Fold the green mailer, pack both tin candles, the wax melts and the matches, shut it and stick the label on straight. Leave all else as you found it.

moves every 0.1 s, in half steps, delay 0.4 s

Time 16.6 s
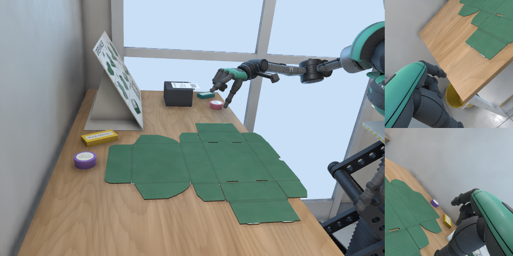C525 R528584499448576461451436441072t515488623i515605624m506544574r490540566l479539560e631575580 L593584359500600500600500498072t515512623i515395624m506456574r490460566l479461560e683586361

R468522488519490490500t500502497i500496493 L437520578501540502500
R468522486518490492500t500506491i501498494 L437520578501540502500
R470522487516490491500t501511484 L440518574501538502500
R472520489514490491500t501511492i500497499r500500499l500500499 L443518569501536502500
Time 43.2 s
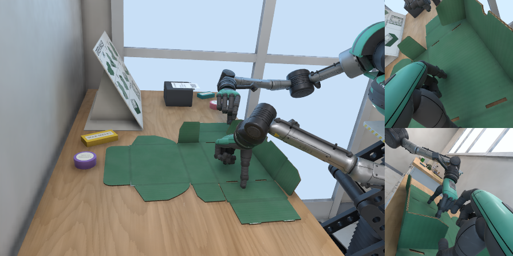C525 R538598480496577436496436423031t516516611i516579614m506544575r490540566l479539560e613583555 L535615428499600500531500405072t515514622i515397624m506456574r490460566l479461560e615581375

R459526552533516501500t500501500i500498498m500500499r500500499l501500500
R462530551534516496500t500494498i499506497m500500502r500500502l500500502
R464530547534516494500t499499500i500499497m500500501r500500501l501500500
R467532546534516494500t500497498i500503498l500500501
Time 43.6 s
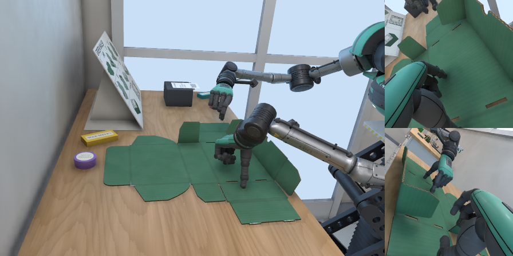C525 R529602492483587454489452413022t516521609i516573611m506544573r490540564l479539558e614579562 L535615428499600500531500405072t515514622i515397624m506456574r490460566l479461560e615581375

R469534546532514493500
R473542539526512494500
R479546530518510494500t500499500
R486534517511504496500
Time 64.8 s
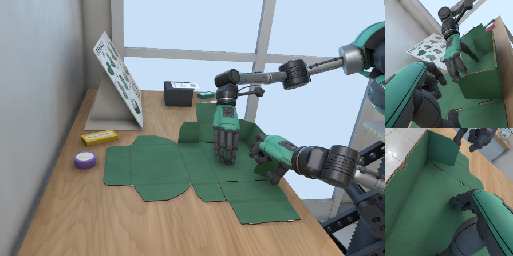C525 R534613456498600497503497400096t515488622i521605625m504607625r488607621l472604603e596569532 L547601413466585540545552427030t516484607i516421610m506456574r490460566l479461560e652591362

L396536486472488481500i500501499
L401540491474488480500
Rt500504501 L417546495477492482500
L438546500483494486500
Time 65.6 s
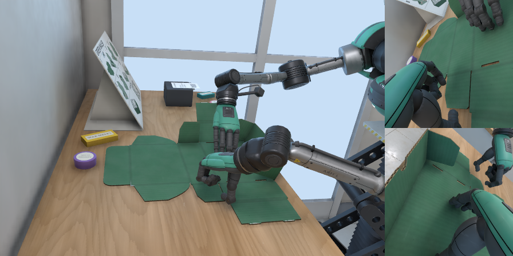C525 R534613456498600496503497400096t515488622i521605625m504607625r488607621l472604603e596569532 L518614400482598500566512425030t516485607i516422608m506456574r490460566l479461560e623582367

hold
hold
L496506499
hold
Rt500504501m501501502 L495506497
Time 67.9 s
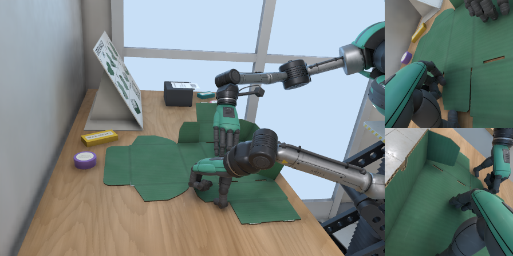C525 R534613456498600497503497400096t515488622i521605625m503606625r488607621l472604603e596569532 L516618401484599497567509426030t515485607i516422608m506456574r490460566l479461560e619582371

hold
L496506499
L500504500
L501504502t500499500
L499504506
Rt500505501 L496506507
L493506511t501500499
L493508513
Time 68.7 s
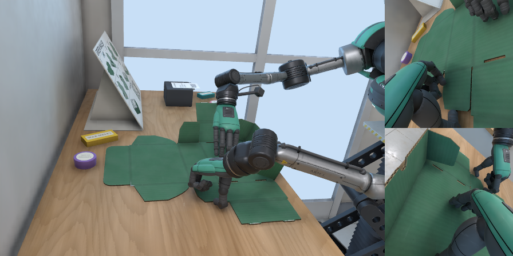C525 R534613457498600497503497400096t515488622i521605625m504607625r488607621l472604603e596569532 L516618401484599497566509426030t516485607i516422608m506456574r490460566l479461560e619582371

Rm502501502 L494504499t503499499
hold
Lt504498499
hold
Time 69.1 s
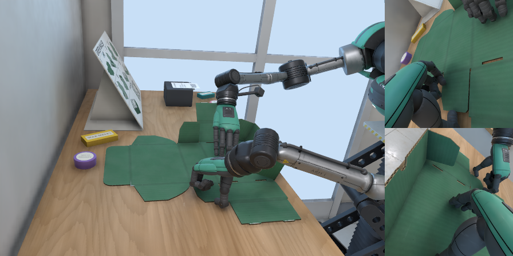C525 R534613456498600497503497400096t515488622i521605625m504607625r488607621l472604603e596569532 L516618402484599497567509426031t514485608i516422608m506456574r490460566l479461560e619582371

hold
hold
L495504503
Rm501501503
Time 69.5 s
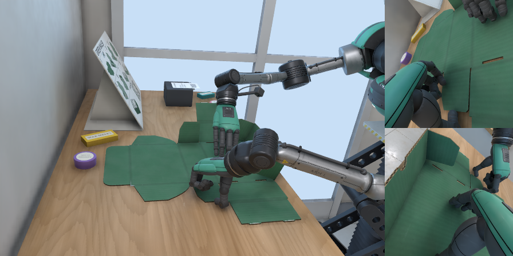C525 R534613456498600496503497400096t515488622i521605625m504607625r488607621l472604603e596569532 L516618401484599497566509426031t515485607i516422608m506456574r490460566l479461560e619582371

L495506505
L494506507
Rm501501502 L493506511
L492506515
Rm501501501 L492508517
L492508519t504497498
L495506497
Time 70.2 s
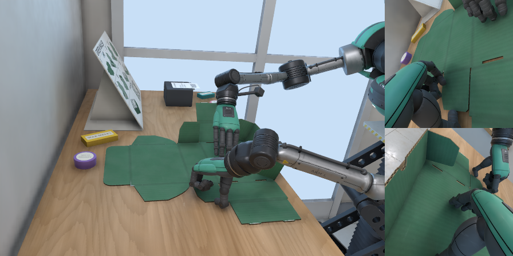C525 R534613456498600496503496400096t515488622i521605625m504606626r488607621l472604603e596569532 L516618401484599497566509426030t515485607i516422608m506456574r490460566l479461560e619582371

hold
Rm501502501 Lt504497498
Rm501502501
L494504507
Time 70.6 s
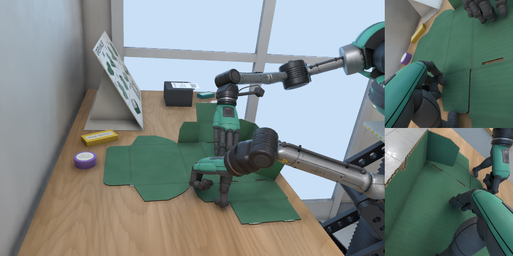C525 R534613456498600496503496400096t515488622i521605625m504606626r488607621l472604603e596569532 L516618402484599497566508426032t514486608i516422608m506456574r490460566l479461560e619582371

hold
Lt502499499
L494502509
L493502511500500498500
L492504515
L492506517
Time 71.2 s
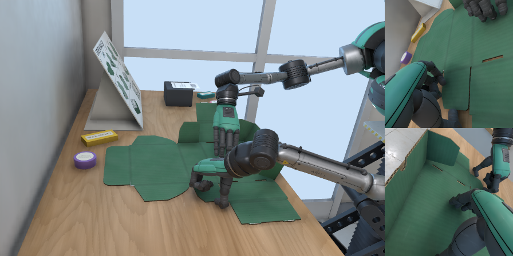C525 R534613456498600497503497400096t515488622i521605625m504606625r488607621l472604603e596569532 L516618401484599497566509426029t517484607i516422608m506456574r490460566l479461560e619582371

L494506519
Rt501505502 L493506521t503498498
L490506524
Rm502503502 L494504499500500500500t504497498
Rt501505501 Lt505496497
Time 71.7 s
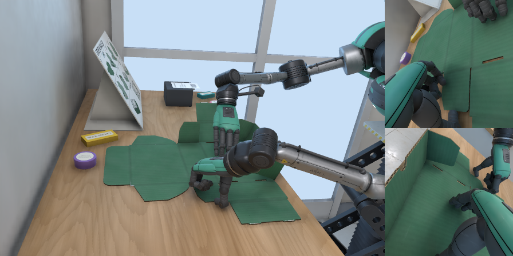C525 R534613456498600497503497400096t515488622i521605625m504606625r488607621l472604603e596569532 L516618401484599497566508425031t515485607i516422608m506456574r490460566l479461560e619582371

Rm502505502
hold
Rt499504501
hold
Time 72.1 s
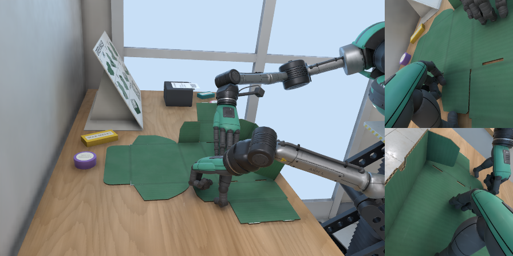C525 R534613456498600496503496400096t516487622i521605625m504604625r488607621l472604603e596570532 L516618402484599497566508425031t515485607i516422608m506456574r490460566l479461560e618582372

Rm501504501
L494502507t502500499
L496498509502500499500
Rt498504500m500505501 L495488511
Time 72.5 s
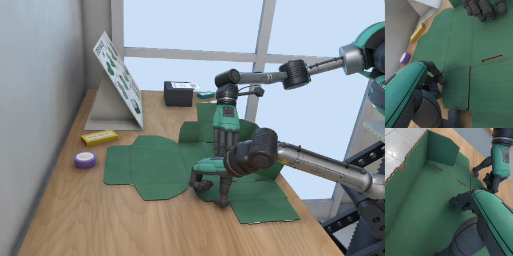C525 R534613456498600496503496400096t516488623i521605625m504606625r488607621l472604603e596569532 L516618401484599496566508425029t517483607i516422608m506456574r490460566l479461560e619582371

L495478513502498499500t502500499
L492468517
Rt498506501 L491460522
Rm501505501 L488456532504500501500t504500498
L487456546505500503500t504499498
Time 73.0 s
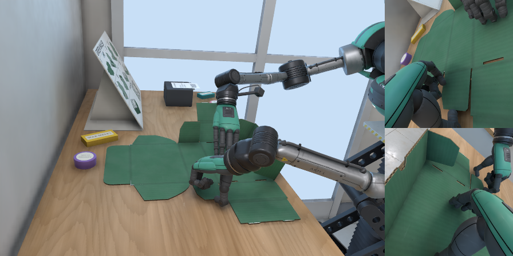C525 R534613456498600496502496400096t516488622i521605625m504606625r488607621l472604603e596569532 L516616402484599497566508425030t515484607i516422608m506456574r490460566l479461560e619581371

L484466560511500507500
Rm501505501 L482482570514500509500
L481504574514500509500t504501499
Rm502505501 L479524571512500509500
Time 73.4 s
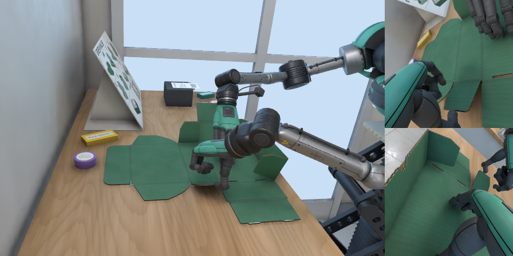C525 R534613457498600496503496400096t515488622i521605625m504606625r488607621l472604603e596569532 L515607405483599498566510426030t515485607i516422608m506456574r490460566l479461560e617579371

Rm502505501 L480540569t503505500
L481552565t502507501
L480544559t500504500
L485550546500498500500t499503500
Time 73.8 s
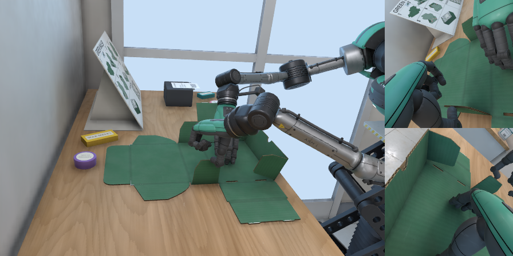C525 R534613457498600497502497400096t514489622i521605625m503607625r488607621l472604603e596569532 L513600419477597506565520427026t517480605i516422608m506456574r490460566l479461560e614580375

L489550530499498498500t498502499
Rm501504501 L492544517499500498500
L492528506t498501499
hold
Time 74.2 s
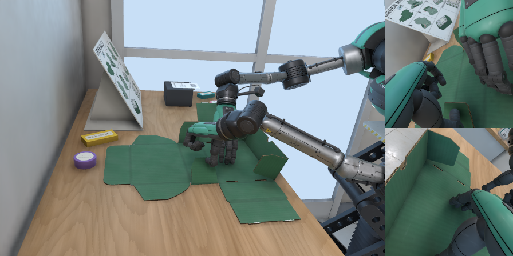C525 R534613457498600497502497400096t516489622i521605625m504607625r488607621l472604603e596569532 L510608432476597508565522427031t519485607i516422608m506456574r490460566l479461560e612584382

L496498491
L496474481502500500500t499501499
L500454463
L504450448503500503500
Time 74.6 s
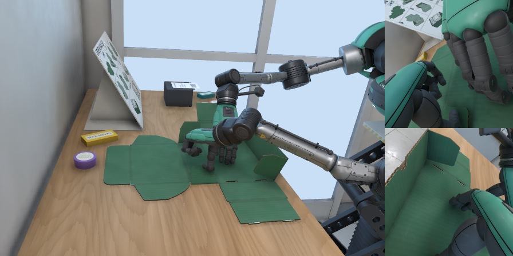C525 R534613457498600497502497400096t515489622i521605625m504607625r488607621l472604603e596569532 L509614436476597507565521427031t517485607i516422608m506456574r490460566l479461560e611585386

L508464438t500500499
L506480438t500499500
Rm501503501 L521484445502500500500
L544476453506500501500
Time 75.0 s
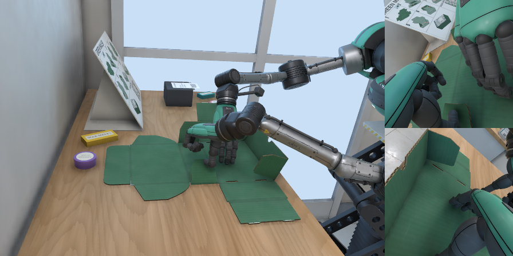C525 R534613457498600497502497400096t516489622i521605625m504607625r488607621l472604603e596569532 L510608431476597507565522427031t516485607i516422608m506456574r490460566l479461560e612584383

L559478450504500501500
L560492438500500498500
L554510426495500495500
L553520422494500492500
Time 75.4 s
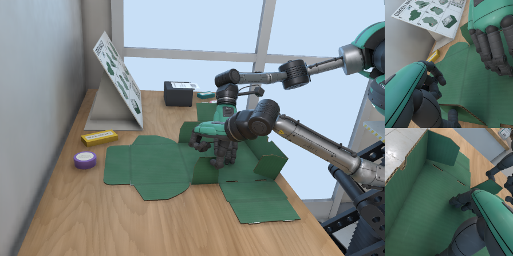C525 R534613457498600497502497400096t516489622i521605625m504607625r488607621l472604603e596569532 L514601420474596509565524428030t516484607i516422608m506456574r490460566l479461560e616583376

L553530424492500490500
Rt498505501 L552540428492500490500
L549548429491500488500
L548552433491500488500
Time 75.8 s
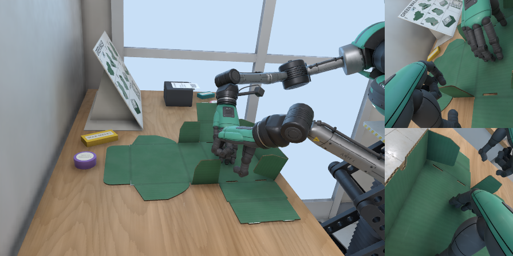C525 R534613457498600497502497400096t516488622i521605625m504607625r488607621l472604603e596569532 L527599408474596508565523427030t516484607i516422608m506456574r490460566l479461560e628583364

L543554440490500489500
L536556453494502492500
L522544468
L508526485499500498500
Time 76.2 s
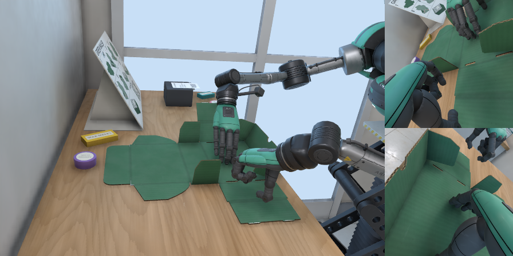C525 R534613457498600497502497400096t515488622i521605625m504607625r488607621l472604603e596569532 L539607393480598502566515426030t516484607i516422608m506456574r490460566l479461560e640580356

hold
Rt497505502m500503502
hold
Rt497505501
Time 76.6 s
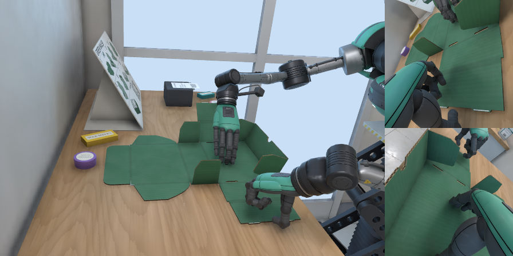C525 R534613457498600497502497400096t515488622i521605625m504606625r488607621l472604603e596569532 L547615385484599498566509425030t516484607i516422608m506456574r490460566l479461560e649578352

Rt497504500m501504501
L495504497
hold
Rm501504501
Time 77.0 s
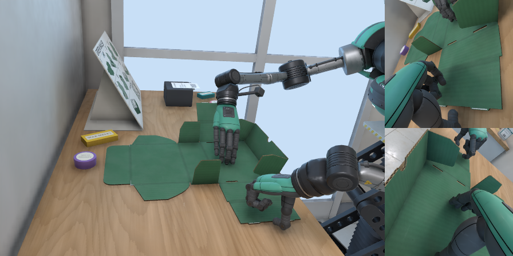C525 R534613456498600496502496400096t515488623i521605625m504606625r488607621l472604603e596569532 L547616385484599497566509426030t516484607i516422608m506456574r490460566l479461560e649577352

Rt498505501
hold
hold
Rm501504501
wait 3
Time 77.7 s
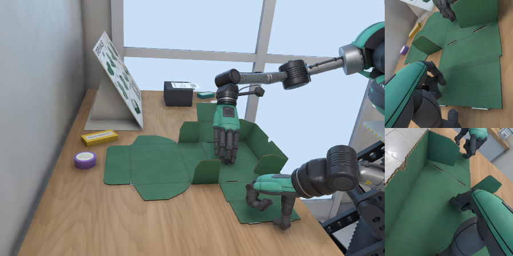C525 R534613457498600497502497400096t515488622i521605625m504606625r488607621l472604603e596569532 L547616385484599497566509426030t516484607i516422608m506456574r490460566l479461560e649577352

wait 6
L494506499
L492512500
L491516502
L491516504500502498500
L492510506
Rm502504501 L492508506
L494508507
Rt497505501 L494508507
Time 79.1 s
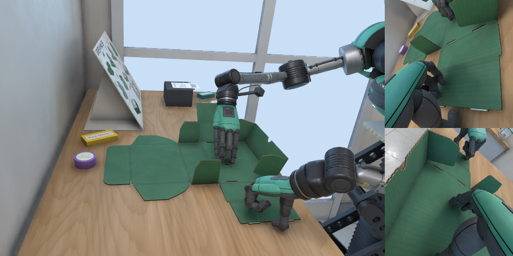C525 R534613457498600497502497400096t515488622i521605625m504606625r488607621l472604603e596569532 L546617386484599497566509425030t516484607i516422608m506456574r490460566l479461560e649578352

L494508509
L493508511
L494504499t502500500
hold
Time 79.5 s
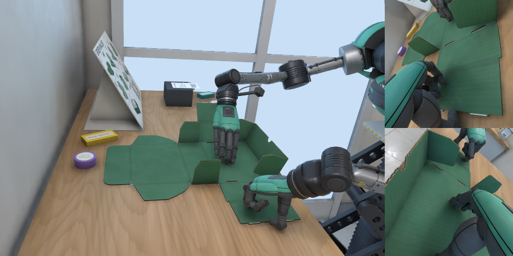C525 R534613457498600497502497400096t515488622i521605625m504606625r488607621l472604603e596569532 L546618387485599497566508425030t515484607i516422608m506456574r490460566l479461560e648579353

Rm501505501 Lt503499499
Lt503499499
hold
hold
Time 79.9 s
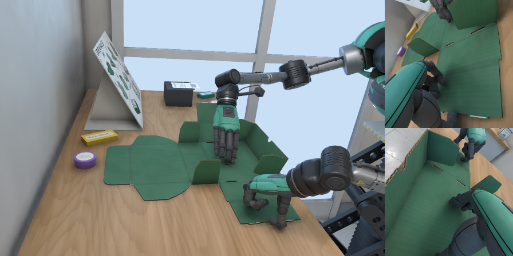C525 R534613456498600496502496400096t515488622i521605625m504606625r488607621l472604603e596569532 L546618388485599497566508425031t514485607i516422608m506456574r490460566l479461560e647579353

hold
Rm501505501 L495502503t503499499
L495496505500500500500
L495488505
Rt497505501 L495478505
L494468507
Rm501506501 L493456511
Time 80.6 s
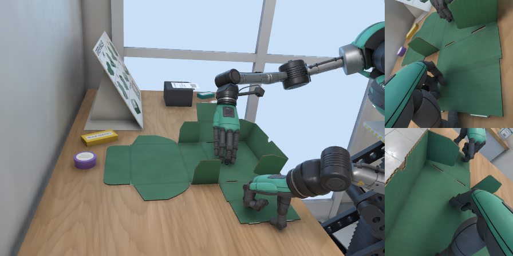C525 R534613457498600497502497400096t515488622i521605625m504606625r488607621l472604603e596569532 L546618387485599497565508425030t515485607i516422608m506456574r490460566l479461560e647579353

L492444517
Rt497504501 L492434525500500500500t502499499
L489428539503504503500t502499499
L488426553507510504500
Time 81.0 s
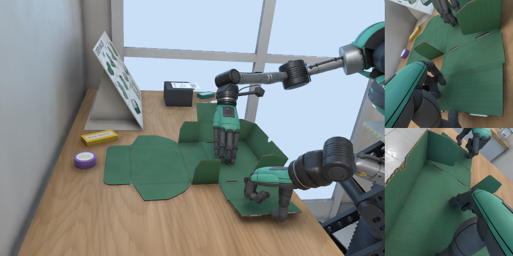C525 R534613456498600496502496400096t515488622i521605625m504606625r488607621l472604603e596569532 L545612388484599497565508425030t516485607i516422608m506456574r490460566l479461560e647577352

L487428565513518507500
L487432575518522512500
L484444585520524513500
Rt498504500 L484456589518522510500t501501500
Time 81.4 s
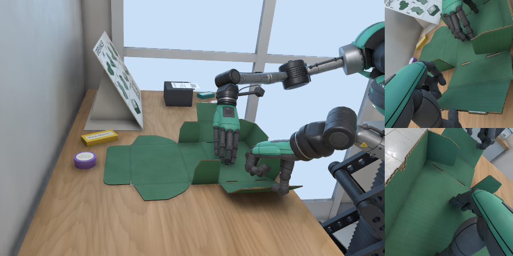C525 R534613456498600496502496400096t515488623i521605625m504606625r488607621l472604603e596569532 L544598394482598499564510424029t517484607i516422608m506456574r490460566l479461560e643575352

L482470588519520508500
Rm501507500 L483480582519518508500t500502500
Rt496505501 L486492562515514506500t499501500
Rt497505501 L489496537509508504500t499501500
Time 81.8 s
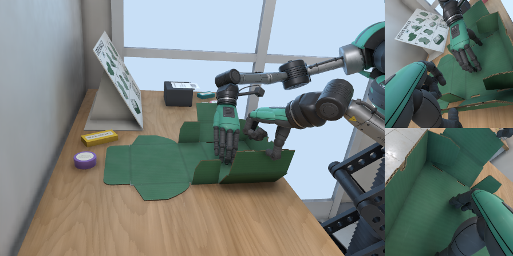C525 R534613456498600496502496400096t515488623i521605625m504606625r488607621l472604603e596569532 L542584410476596513550524417029t517483607i516422608m506456574r490460566l479461560e636576356

L494494499502502500500
L499484469498498500500
L502476445495496497500t499500500
L503476441493498494500
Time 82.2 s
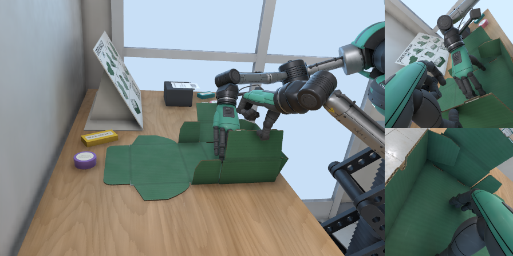C525 R534613457498600497502497400096t515489622i521605625m504607625r488607621l472604603e596569532 L540580426473593525539535415030t517484607i516422608m506456574r490460566l479461560e628580363

L499484459
Rt498505501m501506501 L496496483
hold
hold
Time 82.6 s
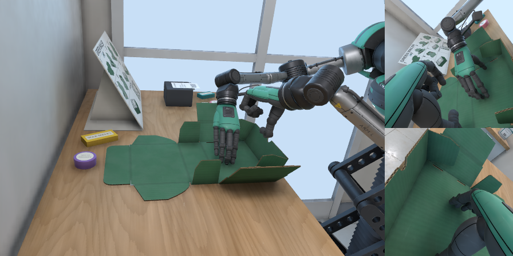C525 R534613457498600497502497400096t515489622i521605625m504607625r488607621l472604603e596569532 L541576420473594523540533414030t516485607i516422608m506456574r490460566l479461560e628579361

Rm501505501
hold
L493504496
hold
L493504496
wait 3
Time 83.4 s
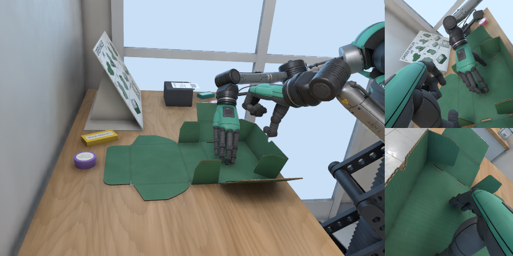C525 R534613457498600497502497400096t515489622i521605625m504607625r488607621l472604603e596569532 L542574417475594522541531414030t516485607i516422608m506456574r490460566l479461560e629577359

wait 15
Rm502504502
hold
hold
hold
Rm501505501
hold
hold
Rm501505500
hold
hold
Lt501501503i500497505m500500504r500500501
Lt503508512i501488514m499497521r500502511l500501504
Lt500517516i502478516m498477542r498487541l500500525
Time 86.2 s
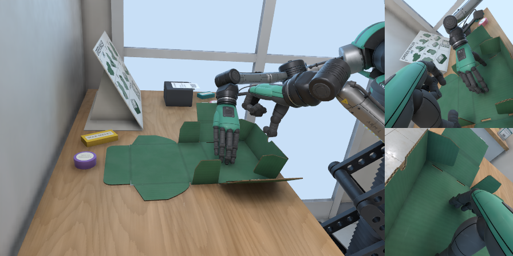C525 R534613457498600496502496400096t515489622i521605625m504607626r488607621l472604603e596569532 L542574417475594522541531414030t516485607i516422608m506456574r490460566l479461560e629577359

Rm501504501 Lt499523512i504476509m498446544r495461554l497478545
Lt499519505i505487503m499448529r497435541l493442539
Lt500511500m500464509r500451517l492437517
Lt499504499i502500500m500482500r502474501l496462500
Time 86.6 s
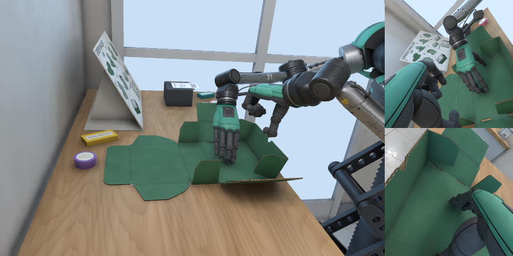C525 R534613457498600497502497400096t515489622i521605625m504607625r488607621l472604603e596569532 L542574417475594522541531414035t517487611i516417614m506457581r490461569l479461561e629577359

Lr501487498l500485495
Li500499500l501496498
L488506497498500500500t499493501i500507501m500504500r499500499l500498499
L470512497491504502500t500487501i500513501m500510500r500510499l500504502
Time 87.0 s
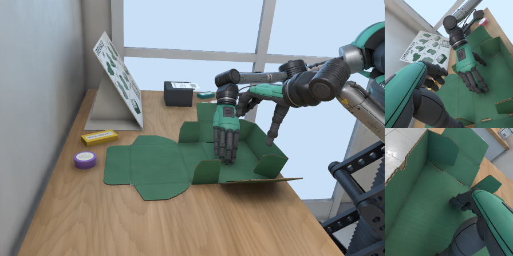C525 R534613457498600497502497400096t515489622i521605625m504607625r488607621l472604603e596569532 L542574417475594522541531414096t517511623i521394624m504403626r487406624l473413608e629577359

L451520497483508504500t500484501i500515501m500513500r500511500l500506503
L439524496478510505500t500487500i500512500m500512500r500511500l500506503
L437524496478510507500t500487500i500513500m500512500r500512500l500506503
L437524496478510507500t500486500i500512500m500512500r500511500l500507503
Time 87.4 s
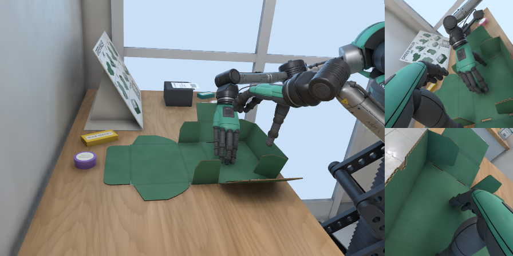C525 R534613457498600497502497400096t515489622i521605625m504607625r488607621l472604603e596569532 L542574417475594522541531414096t515512623i521394624m504394625r488394622l473399604e628576359

L438524494478510507500t500486500i500512500m500512500r500511500l500510502
L438526494478510507500t500489500i500511500m500512500r500512500l500511501
L440526494480510508500t500493500i500505500m500511500r500512500l500511500
Rm500504501 L448530496482508506500t500499500i500505500m500505500r500505500l500511500
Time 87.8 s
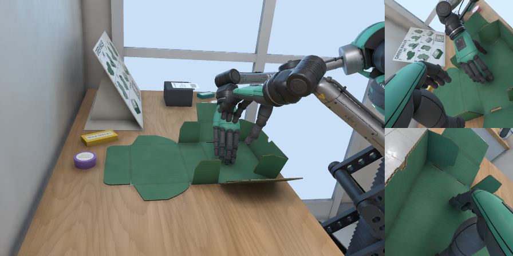C525 R534613457498600497502497400096t515489622i521605625m504607625r488607621l472604603e596569532 L532578416472595510534520408065t515493624i521414625m504411625r488410622l472405607e620574364

L458532496487506505500t500499500i500502500m500504500r500505500l500505500
L470538497491504502500t500499500i500503500m500501500l500505500
L480542497496502501500t500491498i500505499m500502499l500503500
L491548496t499500500i500501500m499500500
